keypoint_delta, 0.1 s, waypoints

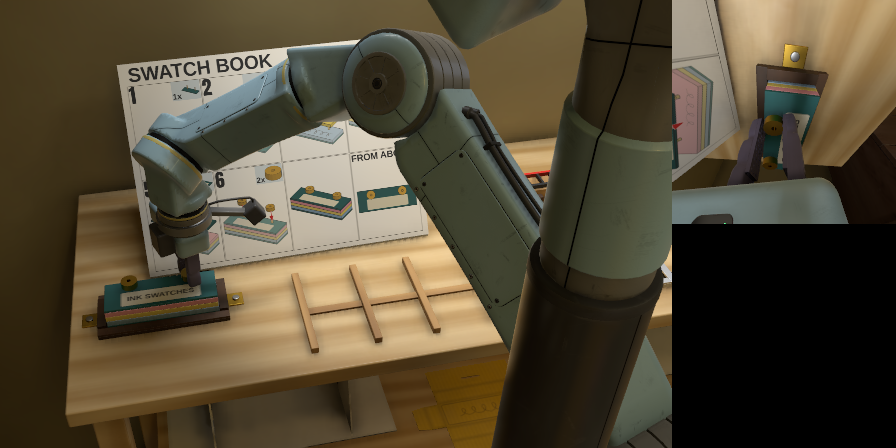R -193 711 798, -1 100 0, 53 0 -85, 21. Base. Camera 763, 0 62 79, 100 0 0

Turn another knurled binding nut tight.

R497500499514500495489500506 B500499500
